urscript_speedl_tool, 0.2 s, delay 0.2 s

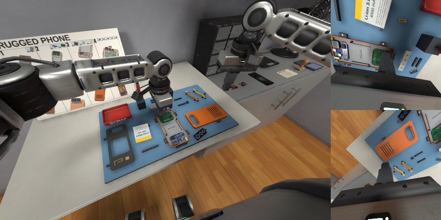R 223 265 360, 0 100 0, -100 0 -2, 0. L -19 371 323, 0 100 0, -40 0 92, 0. Base. Head -15 47. Camera 405, 0 74 68, 100 0 0

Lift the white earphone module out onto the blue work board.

speedl(in_tool([0.000, 0.000, 0.000, 0.00, 0.00, 0.00]), a=5) # right
rq_move(255) # right
speedl(in_tool([-0.051, -0.149, -0.051, 0.00, 0.00, 0.00]), a=5) # left
rq_move(200) # left
set_base([0.000, 0.000, 0.00])
set_head([0.00, 0.00])
